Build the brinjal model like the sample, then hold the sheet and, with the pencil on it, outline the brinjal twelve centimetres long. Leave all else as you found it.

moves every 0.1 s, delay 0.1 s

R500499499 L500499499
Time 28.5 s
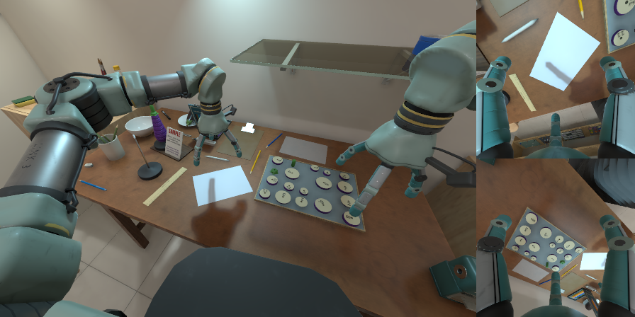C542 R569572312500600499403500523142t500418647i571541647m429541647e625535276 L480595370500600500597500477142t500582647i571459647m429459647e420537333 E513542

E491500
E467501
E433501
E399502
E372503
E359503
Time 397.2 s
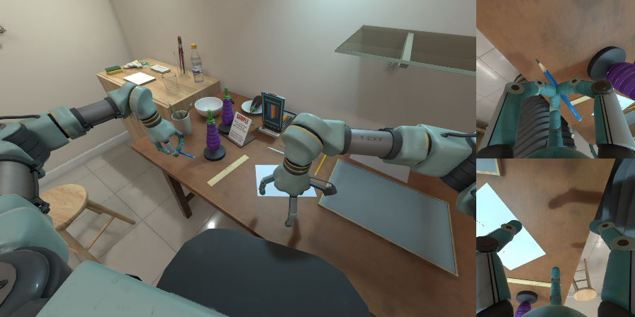C546 R533613319499600497413498450116t500434647i557533647m443533647e600551298 L438619376525597503551484584001t500512632i505495632m495495632e385558316 E517546

L441521531510503511500
L447524528510503511500
L459525521508502509500
L473524513
L487517506
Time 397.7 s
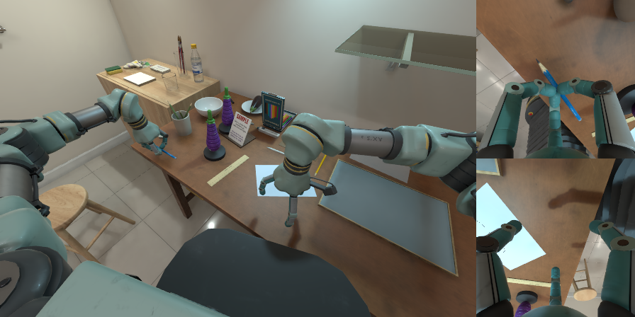C546 R533613319499600497413498450116t500434647i557533647m443533647e600551297 L417628388512598514557482580002t500512632i505495632m495495632e384560314 E517546

L495509502
hold
hold
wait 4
L502498499
hold
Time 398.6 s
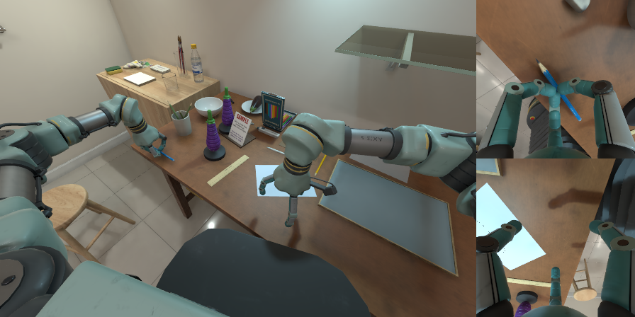C546 R533613319499600497413498450116t500434647i557533647m443533647e600551297 L414632390511598515557482580002t500512632i505495632m495495632e384562315 E517546

Lm517512482
hold
hold
L501501498
L501505498
L501508498
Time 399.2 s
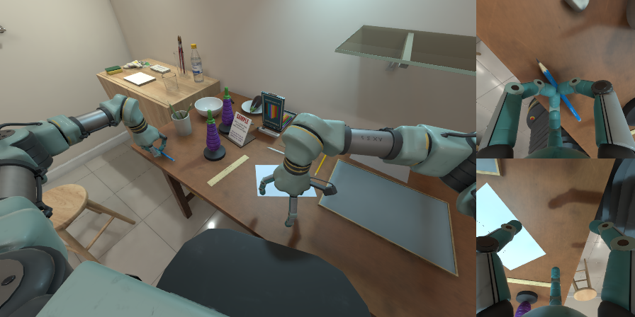C546 R533613319499600497413498450116t500434647i557533647m443533647e600551297 L414632390511598515557481580002t500512632i505495632m495495632e384562315 E517546

L501508499m516512483
L500505499t500491493i490508489m510508489
Lt500501498i503501497m497501497
Lt500509500i512495500m488495500
Lt500510501i513495501m487494501
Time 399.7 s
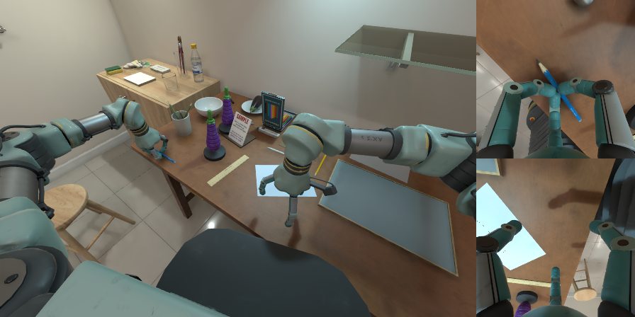C546 R533613319499600497413498450116t500434647i557533647m443533647e600551297 L415635390511598515557482580005t500513631i507495630m493495631e385563315 E517546

Lt500508502i511495503
Lt500503501i505497502
Li503498501m496498501
Lt500499500i502498501m497499501
hold
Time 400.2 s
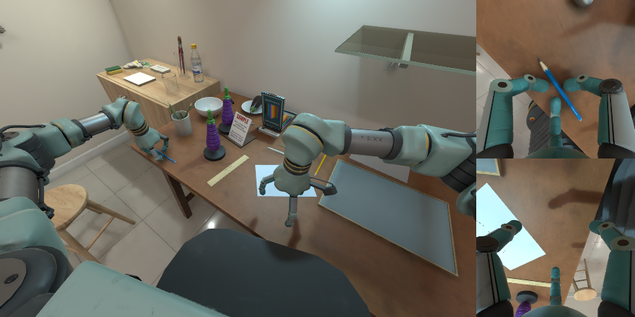C546 R533613319499600497413498450116t500434647i557533647m443533647e600551298 L414635390511598515557481580027t500522633i518490632m481489632e385563315 E517546

hold
L501488498m499499502
L501475499
L501456499m500500501
L501442499i500501500m501501499
L501443498i499501500
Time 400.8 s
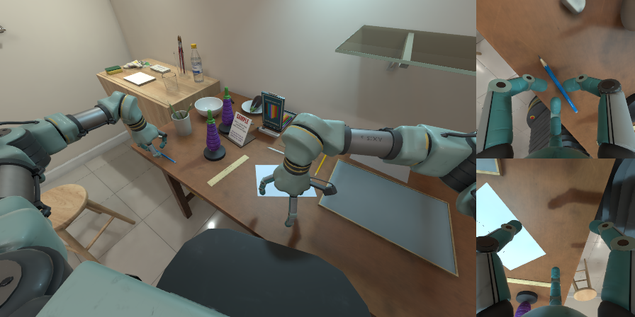C546 R533613319499600497413498450116t500434647i557533647m443533647e600551297 L415627389511598515557481580029t500521633i519488633m480488634e384561315 E517546

L500452498
L501469498
hold
hold
hold
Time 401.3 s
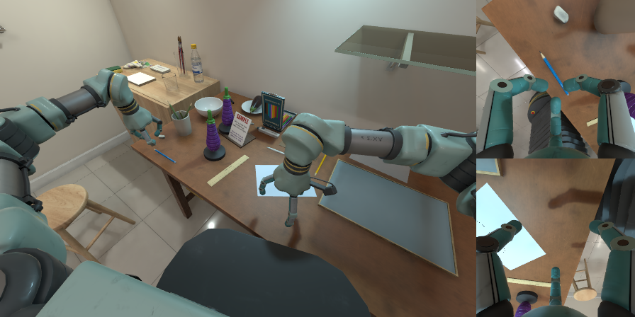C546 R533613319499600497413498450116t500434647i557533647m443533647e600551297 L414613389511598515557481580027t500521633i519489633m481489633e383554314 E517546

hold
hold
hold
hold
hold
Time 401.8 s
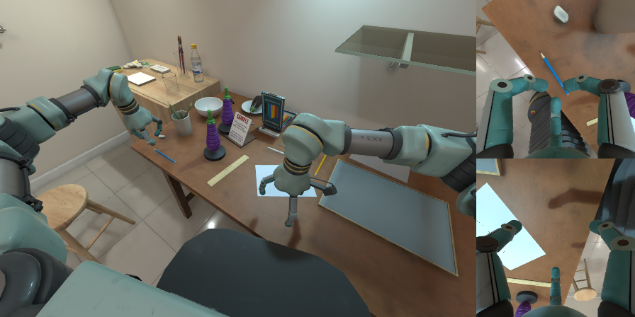C546 R533613319499600497413498450116t500434647i557533647m443533647e600551297 L415612389511598515557482580027t500521633i519489633m481489633e383554314 E517546

hold
hold
hold
hold
hold
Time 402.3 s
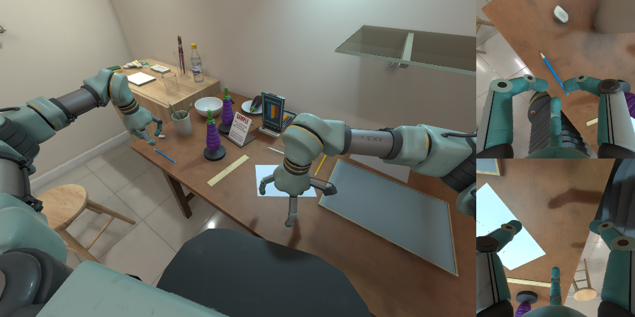C546 R533613319499600497413498450116t500434647i557533647m443533647e600551297 L415612389511598515557481580027t500521633i519489633m481489633e383554314 E517546

done
